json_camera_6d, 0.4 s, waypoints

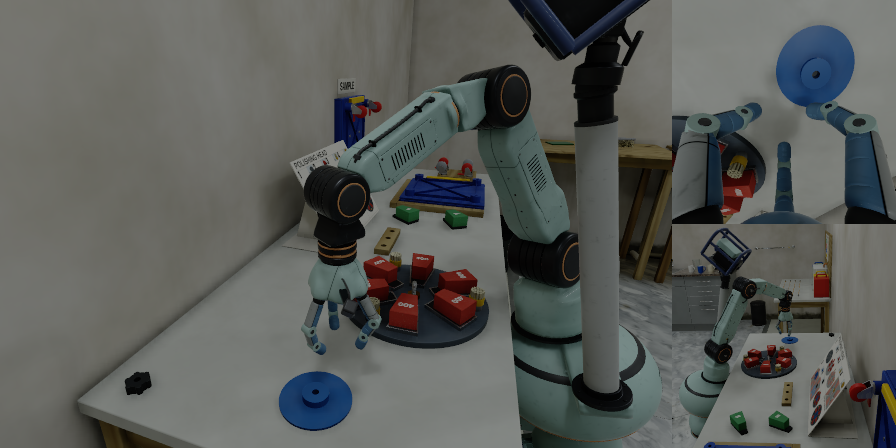R 4 189 654, 1 93 38, -94 -12 32, 58, tips 0 -37 146, 32 18 146, -32 19 146. Base. Camera 499, 0 -93 -36
{"arm": {"position": [0.004, 0.189, 0.654], "rotation": [-0.338, 0.358, -0.870, -0.941, -0.115, 0.318], "gripper": 0.058, "thumb": [0.000, -0.037, 0.146], "index": [0.032, 0.018, 0.146], "middle": [-0.032, 0.019, 0.146]}, "base": [0.000, 0.000, 0.000]}

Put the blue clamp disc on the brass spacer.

{"arm": {"position": [-0.034, 0.252, 0.623], "rotation": [-0.337, 0.350, -0.874, -0.941, -0.118, 0.316], "gripper": 0.058, "thumb": [0.000, -0.037, 0.146], "index": [0.032, 0.019, 0.146], "middle": [-0.032, 0.019, 0.146]}, "base": [0.000, 0.000, 0.000]}
